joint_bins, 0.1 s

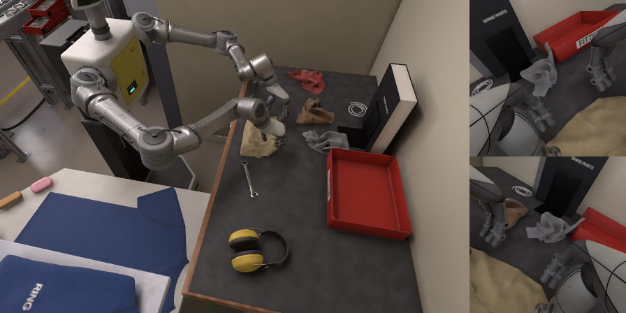R joints 77 49 -75 94 67 -58 63, 753 -114 988, -13 17 -98, 98 15 -11, 31, tips 15 27 134, 25 74 135, 7 75 136, -11 75 132. L joints 69 33 -57 90 52 -75 66, 750 27 987, -12 -19 -98, -99 10 10, 32, tips 15 -27 134, 25 -75 136, 6 -75 135, -12 -75 132. Torso joints 718. Base. Camera 775 -879 1820, -14 61 -78, 98 22 -1

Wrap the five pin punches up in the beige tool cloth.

128 128 128 128 127 128 129 77 128 128 128 128 128 128 128 128 128 128 128 128 128 128 128 128 128 128 128 78 128 128 128 128 128 128 128 128 128 128 128 128 128 128 128 128
